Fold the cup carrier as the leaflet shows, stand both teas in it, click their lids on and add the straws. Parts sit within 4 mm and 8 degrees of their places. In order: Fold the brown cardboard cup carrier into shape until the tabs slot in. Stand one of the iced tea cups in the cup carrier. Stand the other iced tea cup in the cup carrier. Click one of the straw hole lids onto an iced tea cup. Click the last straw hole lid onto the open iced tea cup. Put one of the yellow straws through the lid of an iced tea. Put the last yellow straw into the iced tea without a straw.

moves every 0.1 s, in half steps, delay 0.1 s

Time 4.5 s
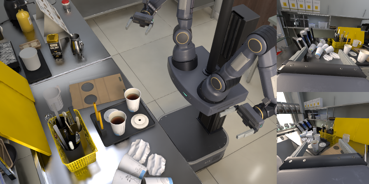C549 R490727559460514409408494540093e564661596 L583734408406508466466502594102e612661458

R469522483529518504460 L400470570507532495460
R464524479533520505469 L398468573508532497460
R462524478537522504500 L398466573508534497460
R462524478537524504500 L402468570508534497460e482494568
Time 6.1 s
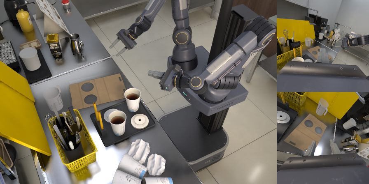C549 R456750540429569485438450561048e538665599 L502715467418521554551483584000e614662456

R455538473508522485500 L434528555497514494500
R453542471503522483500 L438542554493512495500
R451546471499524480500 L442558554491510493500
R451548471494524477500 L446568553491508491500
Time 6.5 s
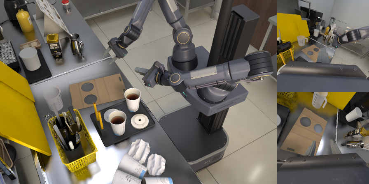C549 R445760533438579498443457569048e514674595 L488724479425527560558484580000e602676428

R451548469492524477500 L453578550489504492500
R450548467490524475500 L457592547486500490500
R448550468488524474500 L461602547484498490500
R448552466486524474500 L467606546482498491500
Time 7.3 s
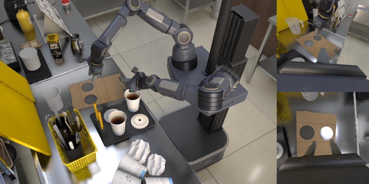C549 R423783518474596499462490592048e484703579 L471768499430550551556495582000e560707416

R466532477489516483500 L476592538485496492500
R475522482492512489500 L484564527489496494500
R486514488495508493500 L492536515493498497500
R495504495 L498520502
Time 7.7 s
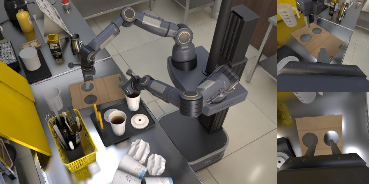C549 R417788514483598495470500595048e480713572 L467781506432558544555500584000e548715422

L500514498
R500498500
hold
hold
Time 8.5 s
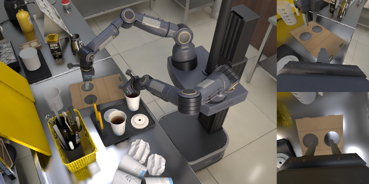C549 R416788514483598495470500596048e480713572 L466783506432559544554501584000e547715422

hold
hold
R504504499500500498500 L500494498
R504510499501500496500 L500486498
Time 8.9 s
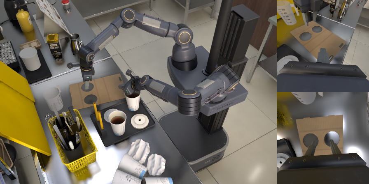C549 R417789514484599495470500596048e479713572 L466783506432559544554500584000e548715422

R506516499503500493500 L500470500
R508522497503500491500 L502456500
R511534494504500487500 L505450503
R511542492505500483500 L505456505500496500500
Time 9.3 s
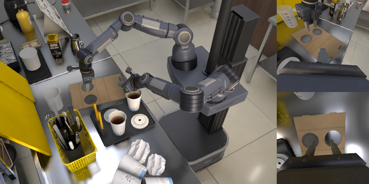C549 R418794513491600497470500596048e478718569 L466775506431557544554500584000e550708423

R509540493504500485500 L506472513500488500500
R508532497502500489500 L508488523500480500500
R506522499501500494500 L509502533500474500500
R504516499 L510508539500470500500
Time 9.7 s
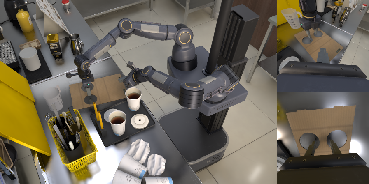C549 R419802512500600500470500595048e476725564 L468772510426558535543500591000e546710426

R502510500 L512510537500470500500
R502508500 L512510535500470502500
R502504502 L510508527500476502500
R502502502 L509504517500486500500
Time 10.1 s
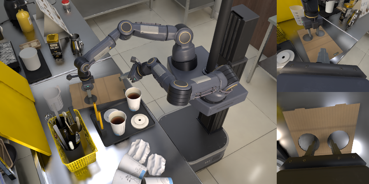C549 R419804512500600499470501595048e476727563 L470774518420557519523500597000e536715436

L505500505500494500500
hold
L502500500
hold
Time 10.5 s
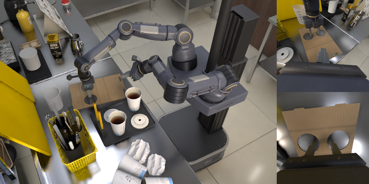C549 R419804512500600499470501596048e476727563 L470775519420557517520500598000e535715437

R502498500
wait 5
R502500500 L504498499
R502502500
R502504500 L502498500
R502502500500500500497
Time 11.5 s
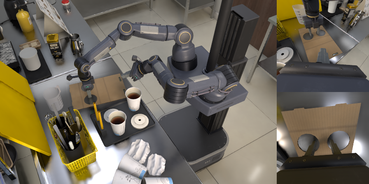C549 R419804512500600499470501596048e476727563 L470774518420557517520500598000e535715437

hold
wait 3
R502502502500500500500
hold
hold
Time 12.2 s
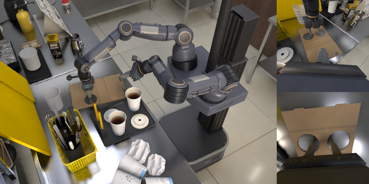C549 R419804512500600500470500596046e476727563 L470774518420557517520500598000e535715437

R502502500500500500497
hold
R502502500500500500497
hold
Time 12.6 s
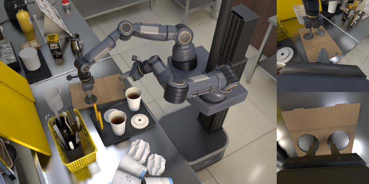C549 R419804512500600500471500596039e476727563 L470774519420557517520500598000e535715437

R504502499500500500497
hold
R504502499500500500497
hold
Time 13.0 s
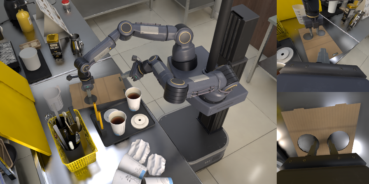C549 R419804512500600500471500596032e476727563 L470774518420557517520500598000e535715437

R502502500500500500497
hold
R502502500500500500497
hold
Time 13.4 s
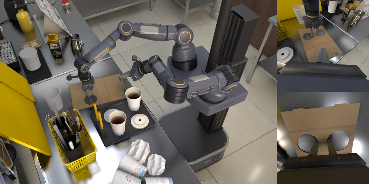C549 R419804512500600500471500596030e476727563 L470774518420557517520500598000e535715437

hold
hold
R504500501 L502504500
R504498501500498500500 L500510500
R508496497500490500500 L500522498500498500500
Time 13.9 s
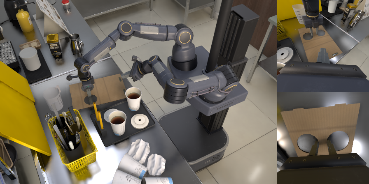C549 R419804512500600500470500595029e476727563 L470776518420557517520500598000e535716437

R509496494500482500500 L499530496500498498500
R509496493500478500500 L497536496500498498500
R511496490500474500500 L497540496
R513496490500474500500 L497540496500498500500
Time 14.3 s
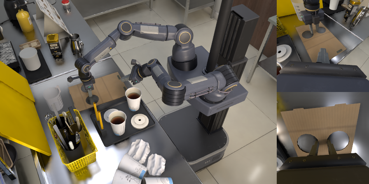C549 R420804511500600500455500589029e476727563 L469784518420558516519500598000e532721438

R511496490500474500500 L497540496
R511498490500474500500 L497538496500498500500
R511500490500476500500 L499534496500498498500
R507500493500482500500 L499526496
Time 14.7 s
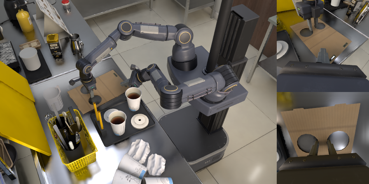C549 R422804509500600500439500579029e476727563 L468792517420559514517500598000e530727438

R506500497500490500500 L500516498
hold
hold
hold
L504504501
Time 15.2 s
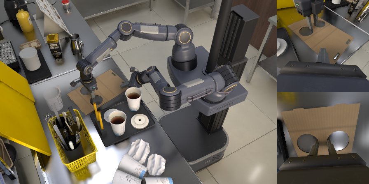C549 R423804508500600500435500576029e476727563 L468794517421559514517500599000e530729438

L504512499498498500500
L504522499
L504524499
L504522499500500502500
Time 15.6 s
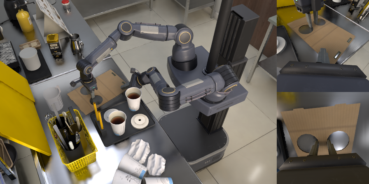C549 R423804508500600500436500576029e476727563 L468799517420559513516500599000e529732439

L502520500
L502518500
R502496500500500502500 L502514500
R502492500497500505500 L504514499
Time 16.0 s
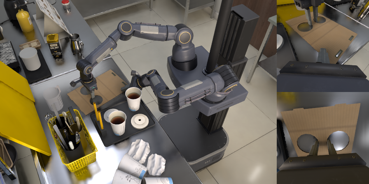C549 R423804508500600500436500576029e476726563 L468801517419558513517501599000e529735439

R502488500493500509500 L504518499
R502480502488500514500
R504472501483500519500
R507466503481500523500
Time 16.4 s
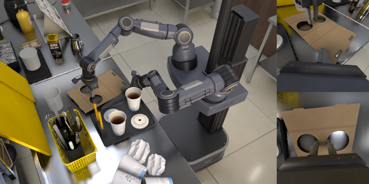C549 R423801508489599491436500576029e477720572 L468801517419557513517501599000e529736439

R507466505481500523500
R509466507479500523500
R511466508479500523500
R511466508481500523500
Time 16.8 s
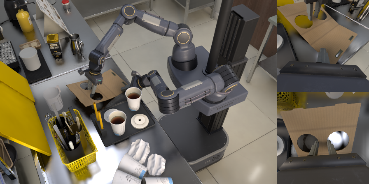C549 R424794509471593476436500576029e481710584 L468801517419556513517501599000e529736439

R514466510481500523500
R514468512479500523500
R516470514479500523500
R517472516479500522500
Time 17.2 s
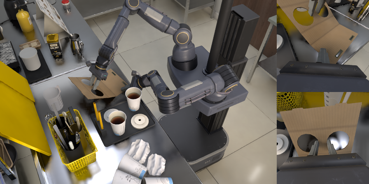C549 R427788512455581463436499577029e488701592 L468801517419556513517501599000e529736439

R518474513481500521500 L504518497
R520478513483500519500e516496540
R522482513483500519500
R523484517481500519500
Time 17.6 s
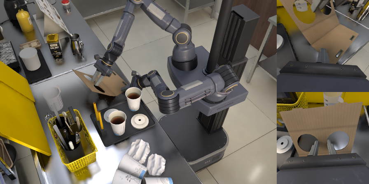C549 R430783514443567452436499576029e492700601 L468801517419556513517501599000e529736439

R525484516481500521500
R527486516479498523500
R527486516479498522500
R529488518479498522500
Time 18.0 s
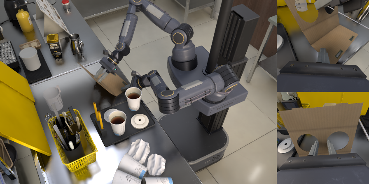C549 R434779519432547443436500577030e493719620 L468801517419556513517501599000e529736439

R529490516479498522500
R527494516479500522500
R529496518479500522500
R525496514485498519500
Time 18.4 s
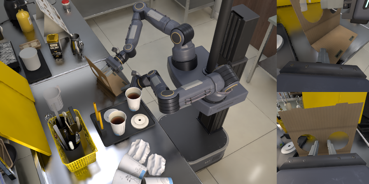C549 R439777523426525438436500577030e500744633 L468801517419556513517501599000e529736439

R520498509490498512531
R511500504493498507500
hold
hold
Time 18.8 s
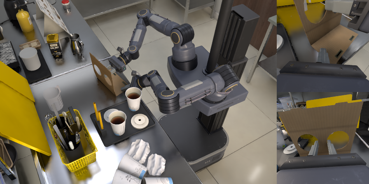C549 R442777524425516436435500576045e505755636 L468801517419557513517501599000e529736439

hold
hold
R502500500502500500540
R499494492504496499540
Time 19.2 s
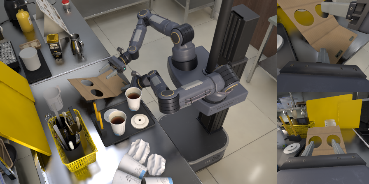C549 R442777524425517436435500576074e505754636 L468801517419556513517501599000e529736439

R493486481508488499536
R485474466516474499500
R478462449524460498500
R475454441528452498500
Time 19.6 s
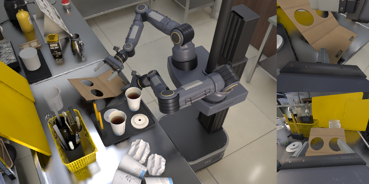C549 R438772517438526426422493563101e499736632 L468801517419556513517501599000e529736439

R472448438530448497500
R475454441530448499500
R477456445533448501500
R481468456535450501500e477434404
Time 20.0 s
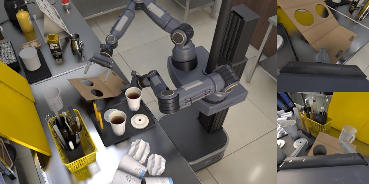C549 R432762504469544416405483526110e493707612 L468801517419556513517501599000e529736439

R482478464535452503500
R484492474537452502500
R489502480537454504500
R492512487536454509500
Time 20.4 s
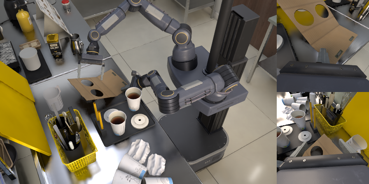C549 R428760498498566425403479485110e487703593 L468801517419556513517501599000e529736439

R493520493536454509500
R491526497538454510500
R492526501538458510500
R494522503532464509500
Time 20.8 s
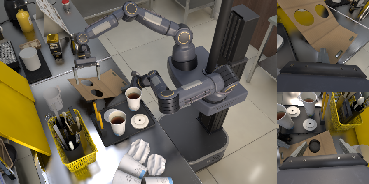C549 R426765497514584448416482448110e481708574 L468801517419556513517501599000e529736439

R496514501521474507500
R498508502513486504500
R500502500506494501500
hold
